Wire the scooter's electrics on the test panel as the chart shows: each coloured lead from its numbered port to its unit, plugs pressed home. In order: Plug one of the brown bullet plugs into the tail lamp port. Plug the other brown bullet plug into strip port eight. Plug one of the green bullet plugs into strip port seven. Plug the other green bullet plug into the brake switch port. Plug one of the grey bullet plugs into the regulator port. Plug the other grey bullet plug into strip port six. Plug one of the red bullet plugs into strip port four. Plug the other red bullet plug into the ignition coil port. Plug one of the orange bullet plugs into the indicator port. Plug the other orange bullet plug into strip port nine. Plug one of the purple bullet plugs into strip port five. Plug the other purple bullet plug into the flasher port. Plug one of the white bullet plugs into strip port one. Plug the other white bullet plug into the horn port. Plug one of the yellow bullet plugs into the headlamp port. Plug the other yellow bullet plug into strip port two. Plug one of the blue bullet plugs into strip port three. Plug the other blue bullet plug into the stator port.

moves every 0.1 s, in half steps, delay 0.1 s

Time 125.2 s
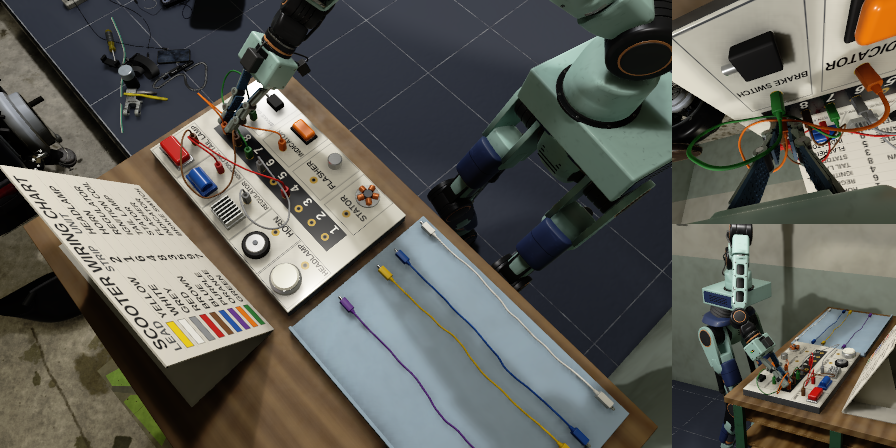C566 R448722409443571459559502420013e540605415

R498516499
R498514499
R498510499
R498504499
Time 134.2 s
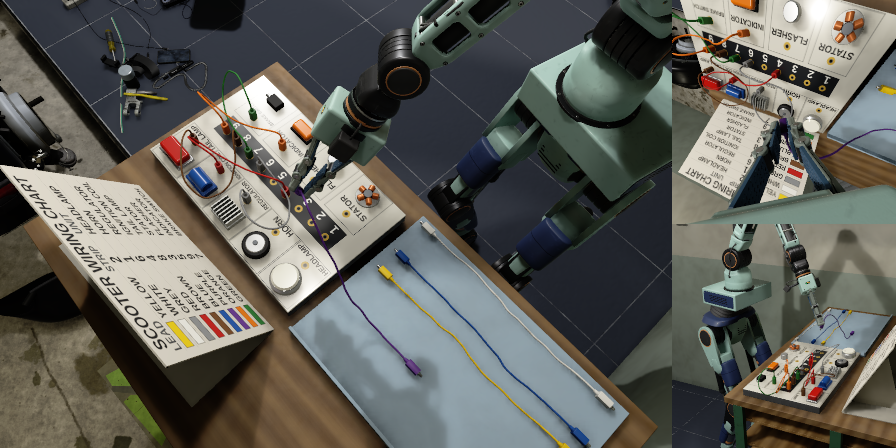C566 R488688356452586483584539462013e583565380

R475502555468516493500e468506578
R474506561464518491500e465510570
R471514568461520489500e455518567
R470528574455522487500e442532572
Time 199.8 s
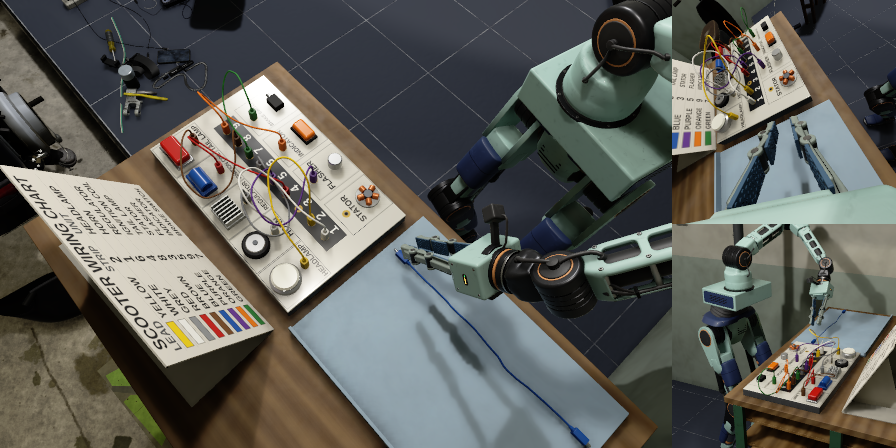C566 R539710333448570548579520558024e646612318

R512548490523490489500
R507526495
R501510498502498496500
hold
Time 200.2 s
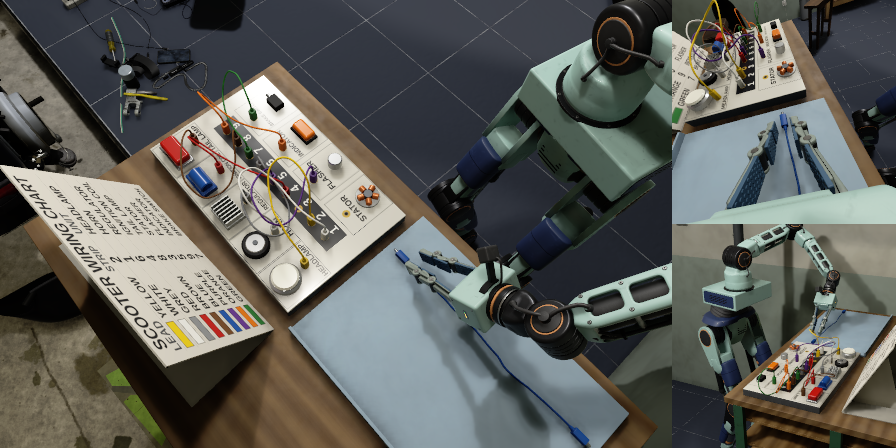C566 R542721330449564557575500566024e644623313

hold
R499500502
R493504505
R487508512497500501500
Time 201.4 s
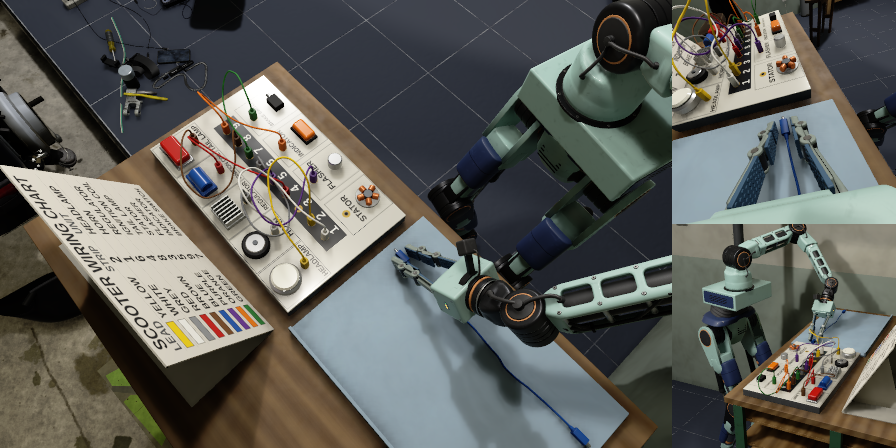C566 R536728336449565557575500566025e639627310

hold
R498504499500500500476
hold
hold
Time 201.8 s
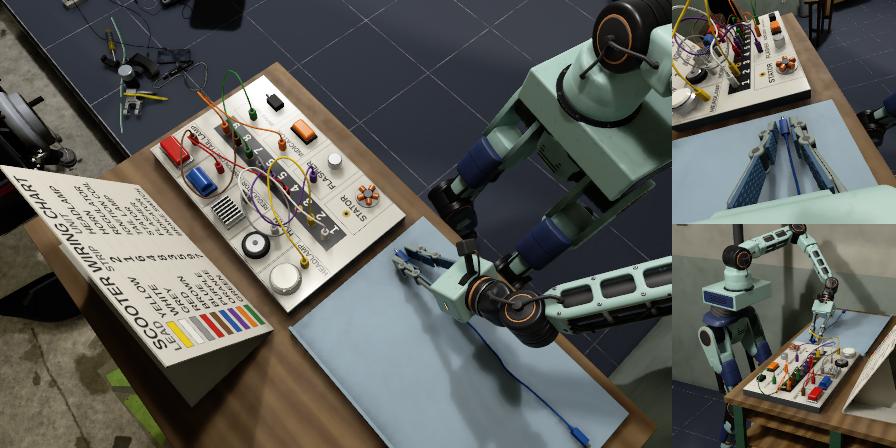C566 R536728336450565557575500566018e639628310

hold
hold
hold
R500490500495500502500
R500476500488504505500
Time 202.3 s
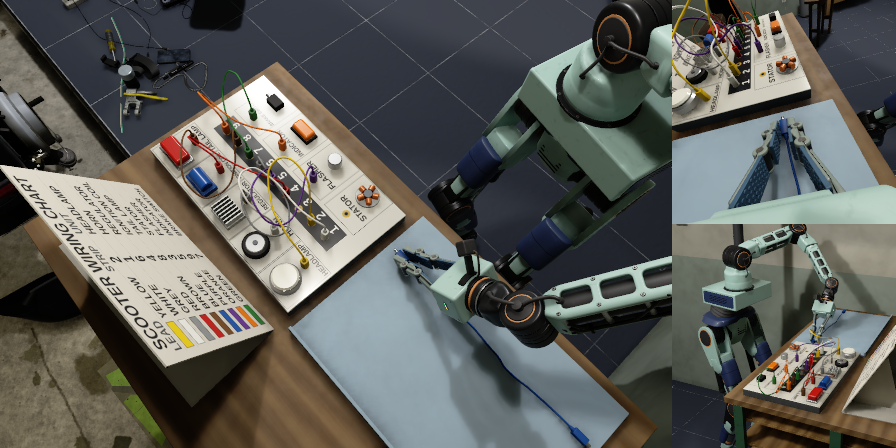C566 R536728336449565557575501566013e639627311

R498462504477510511500
R494454504468518515500
R487452509459524520500
R480458513454526520500
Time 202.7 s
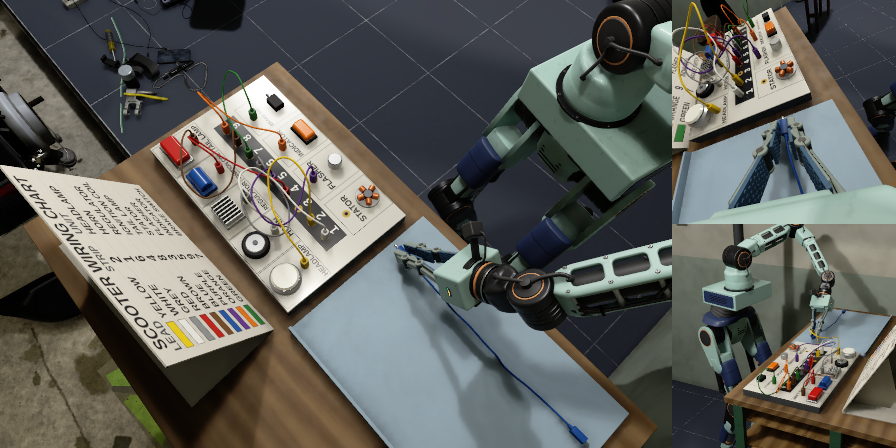C566 R535719336448571548580520556013e641615315

R474460516451526518500
R469460518449528517500
R468464520450530515500
R468466520448532514500
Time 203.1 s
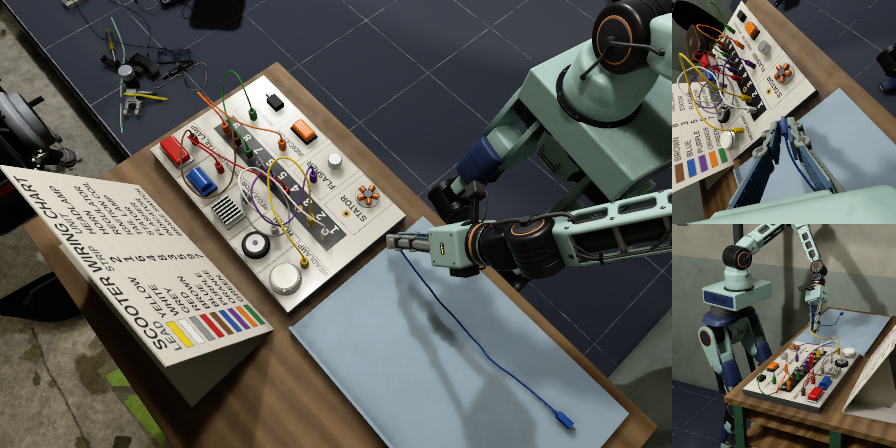C566 R530712339446578533584545530013e636602320

R465474525450532511500
R465484530451532509500
R467494530454528506500
R470496530457526505500
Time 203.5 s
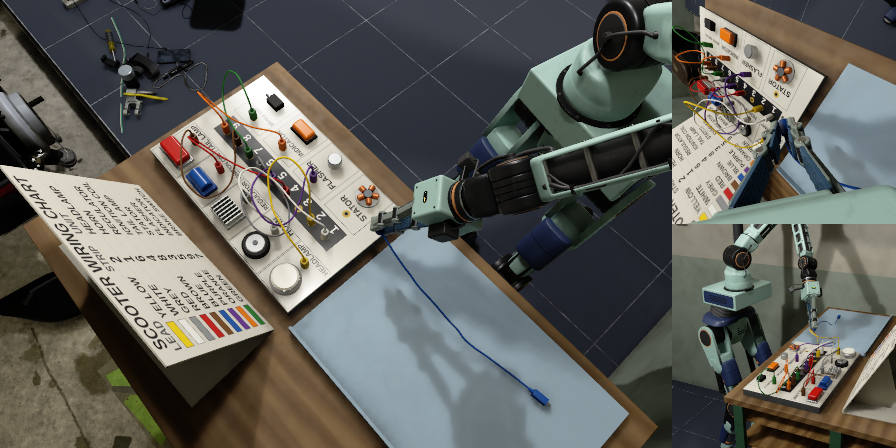C566 R523706344445582515582557489013e620583332

R468496529458524504500
R470496528462522501500e402456607
R469496527462522499500e420470598
R471498526461522498500e430482590
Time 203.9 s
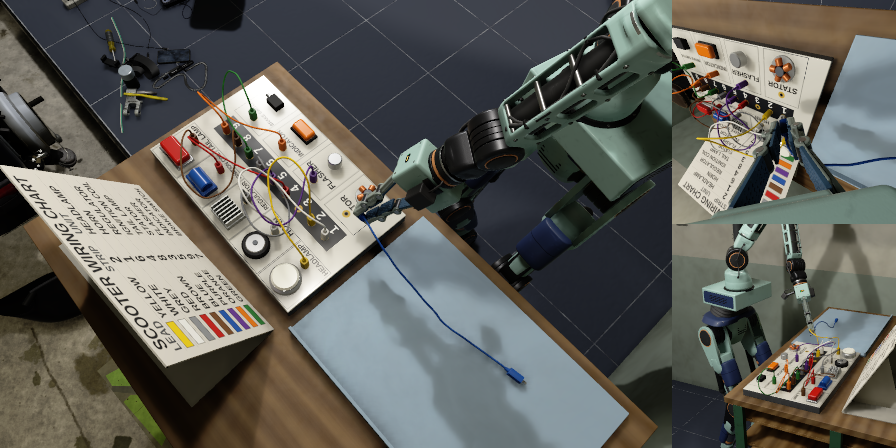C566 R516706351444583500575551457013e596570353

R470498528459524497500e436488584
R471500532458524495500e440494580
R468504533456526494500e442504576
R463510533453528492500e437514576
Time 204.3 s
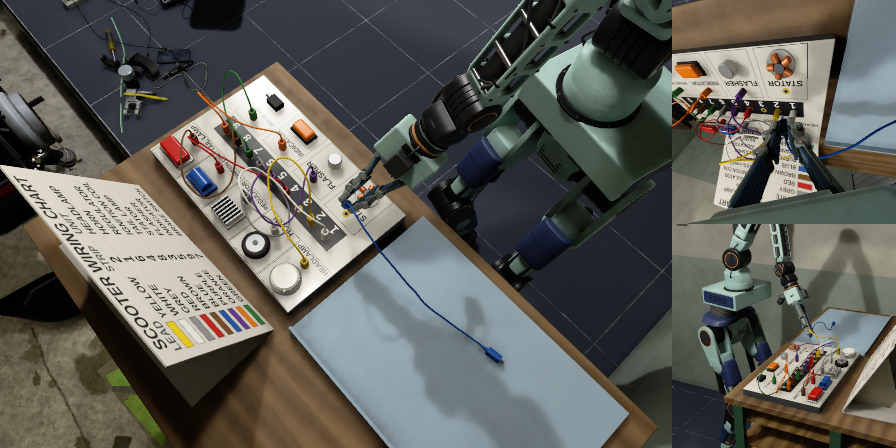C566 R509706357444581483564529429013e579568375

R455522531455526491500e428524572
R448530528462520492500e425536565
R437534520478512496500e430542546
R431534513490506497500e440542526
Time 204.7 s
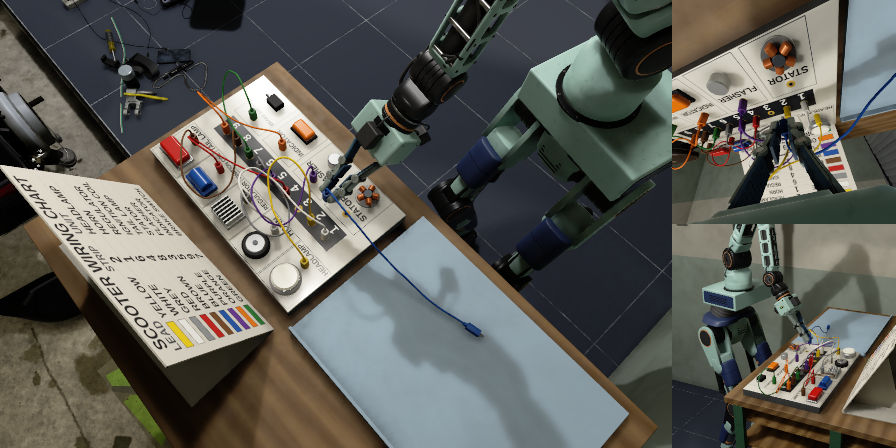C566 R500710362444577470552504415013e568572386

R444526505
R464514500
R485504499
hold
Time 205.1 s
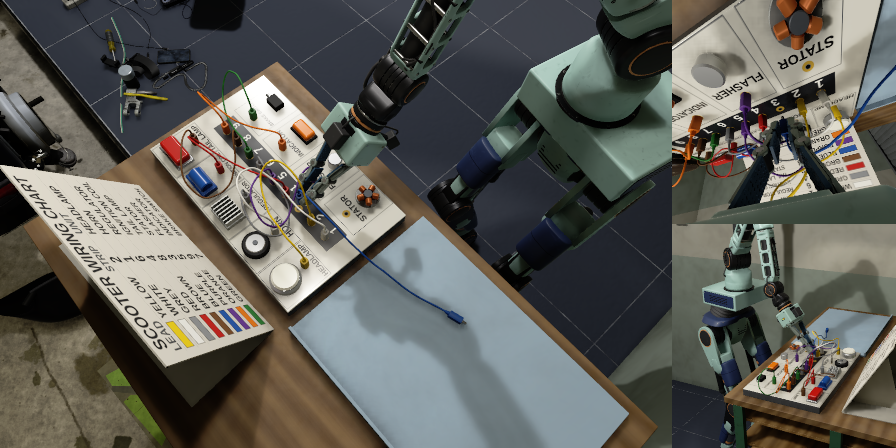C566 R488715363444577467550499413013e558579390

hold
hold
hold
hold
R500514500498500499500
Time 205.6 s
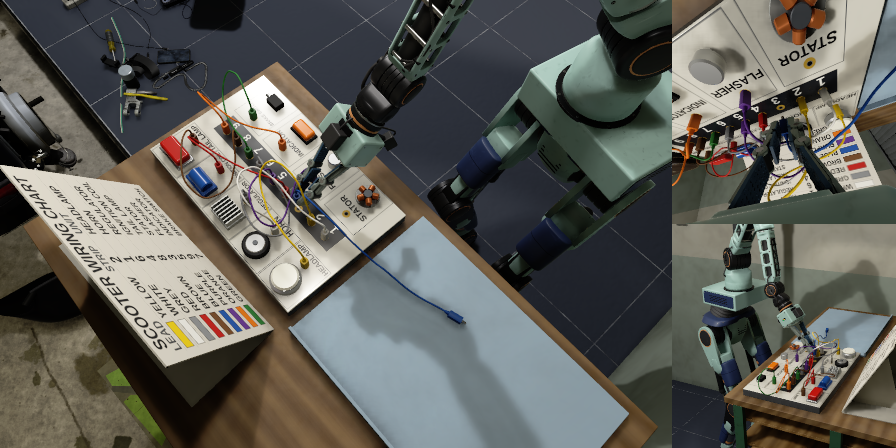C566 R488715363444576468550500413013e558579390

R502526501496502498500
R499524502
R499514502
R500512500
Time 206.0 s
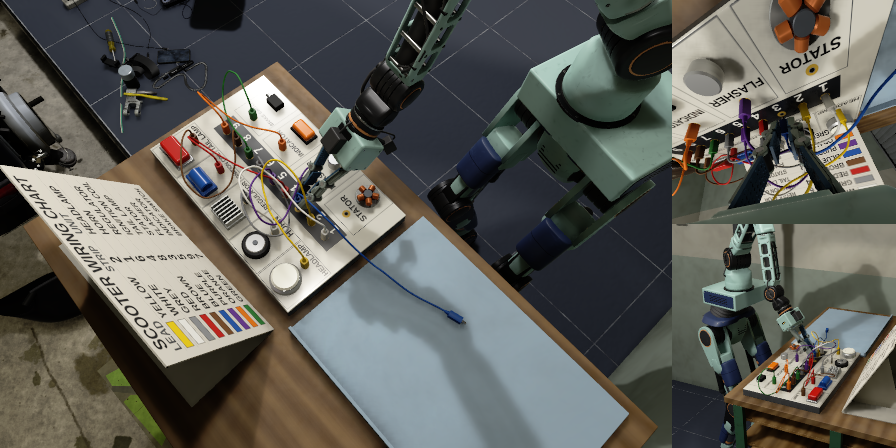C566 R488719363445576467549498413013e555582390

R500512500
R500514500
R500518500
R500520500
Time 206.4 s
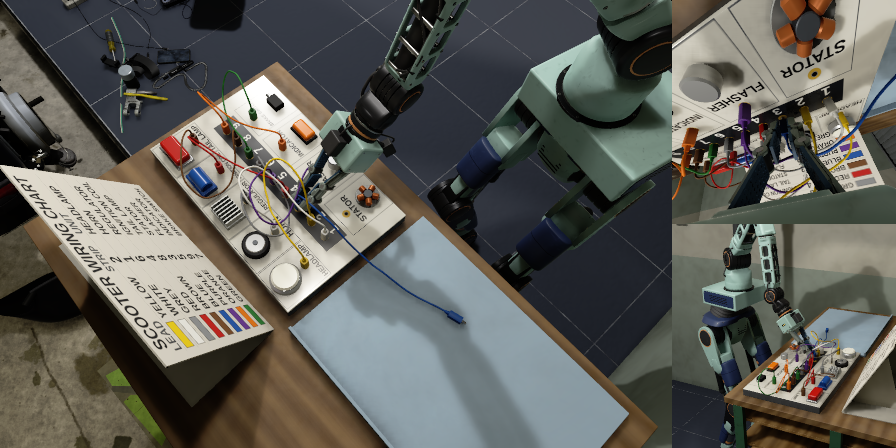C566 R488721363444576467549498413013e553584389

R500520500
R500516500
hold
R500510500
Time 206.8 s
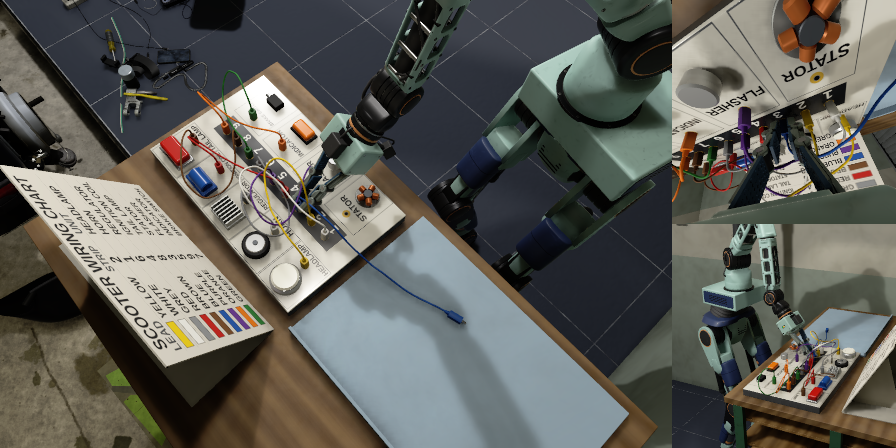C566 R488723363444576467549498413013e552585388

R500504500
R500500500
R502498501
hold
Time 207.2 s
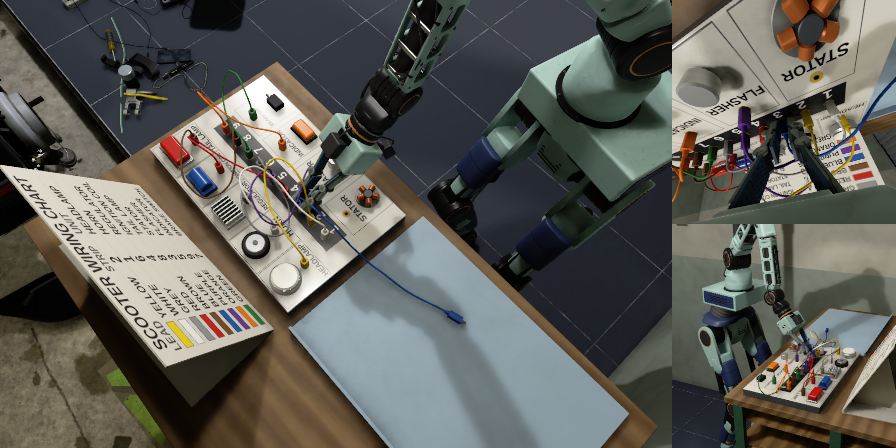C566 R488723363444576467549498413013e553585388

hold
R502498501500500500515
R502498501500500500507
hold
hold
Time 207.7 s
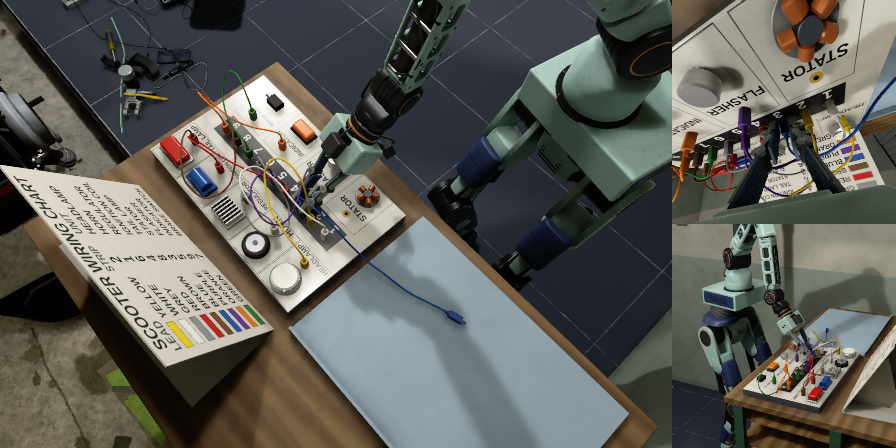C566 R488722363444576467549498413020e553585388

R505492503
R516478508
R517476511e520478523
R509488504e508490542
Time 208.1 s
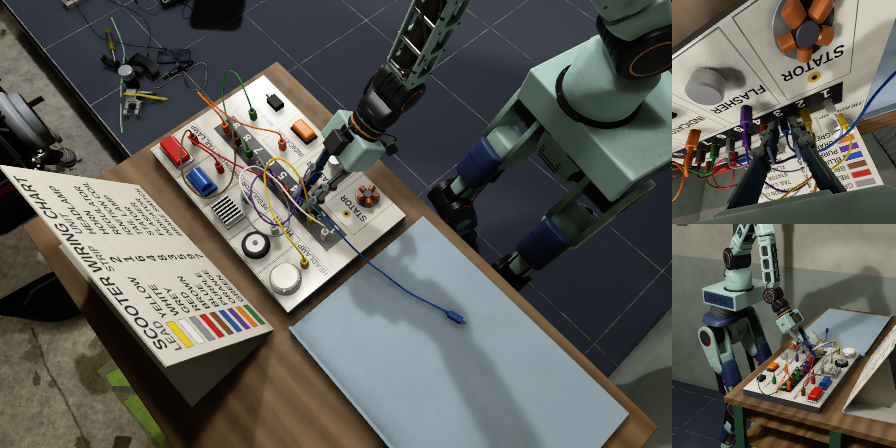C566 R490720364444576467549498413020e555582389

Re498500553
R499500502e496504556
Re496506554
Re496508554
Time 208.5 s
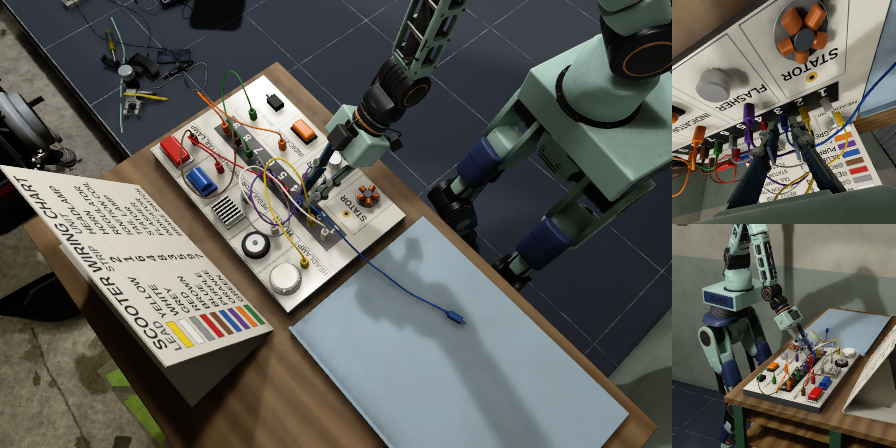C566 R491718365444576467549498413020e556581399

Re496510552
Re498512553
Re497514550
Re498516548
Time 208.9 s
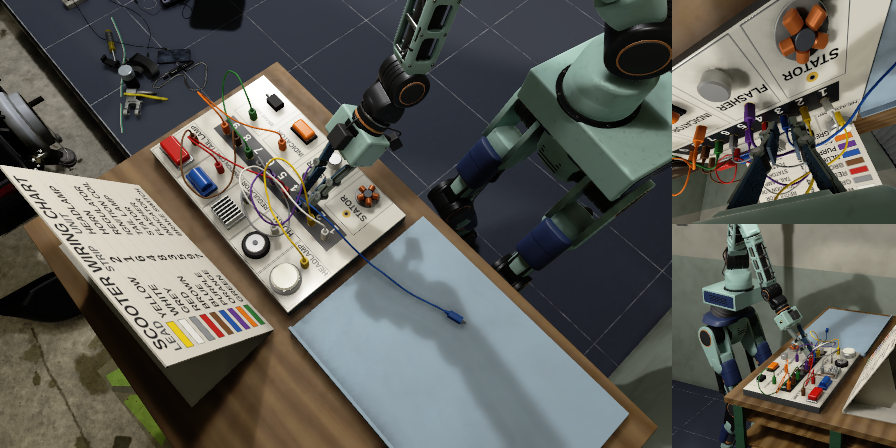C566 R491718365444576467549498413020e555583410

R500500500500500500504e499516547
R518476504e523490538
R547438510498500499500e565448521
R566408511495502493500
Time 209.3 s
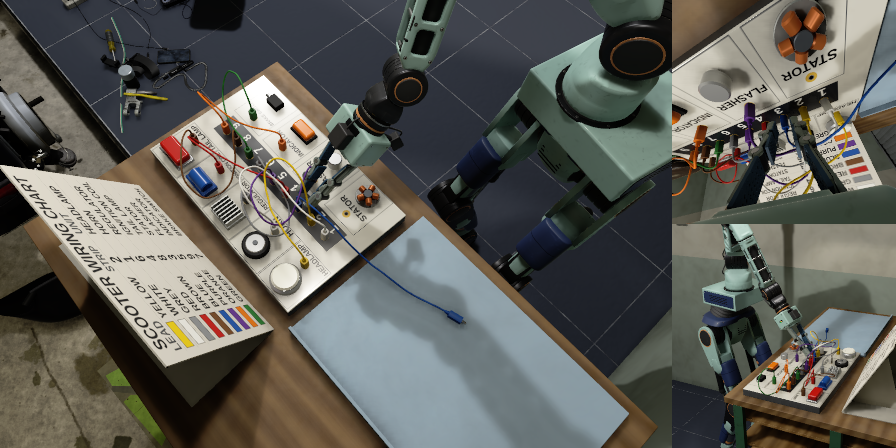C566 R493714366445577467549498413024e562580420

R567402504491506482500
R559400503487510469500
R548402502484516456500
R538408496484520452500
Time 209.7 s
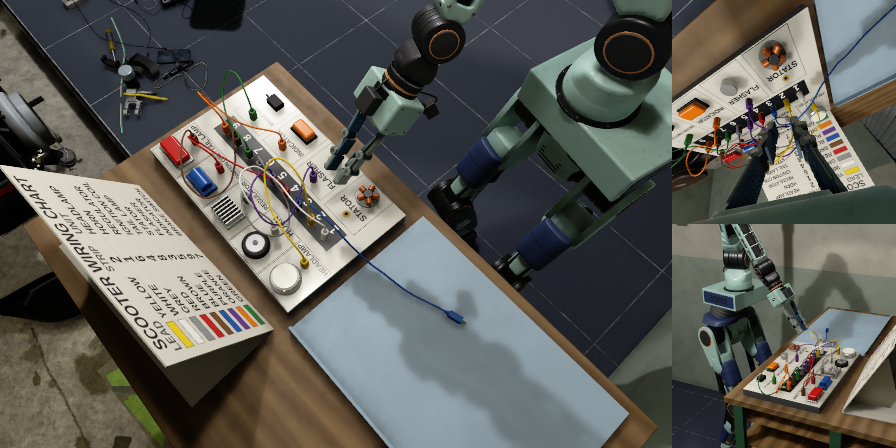C566 R507693367456582465541484410024e588566422

R530422486485520450500
R533452465484520447500
R539496444487522446500
R545532428489524445500
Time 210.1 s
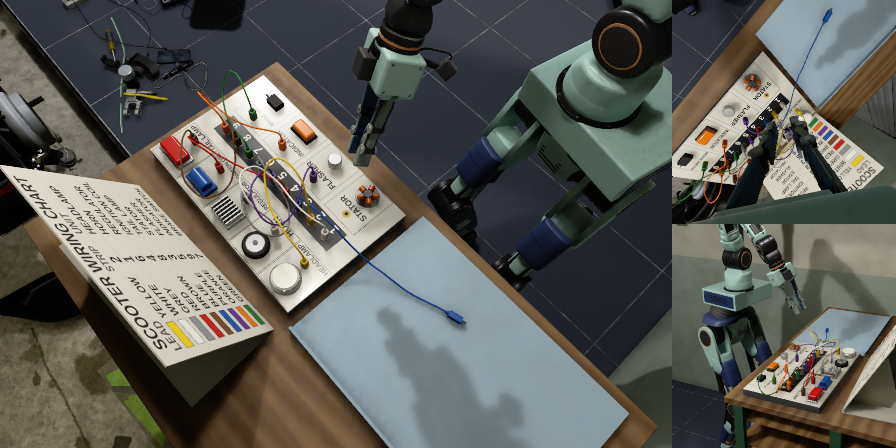C566 R514679363479590461520465409024e592563419

R549550419492524445500
R550556418495524446500
R552560414498524445500
R551558416500524446500
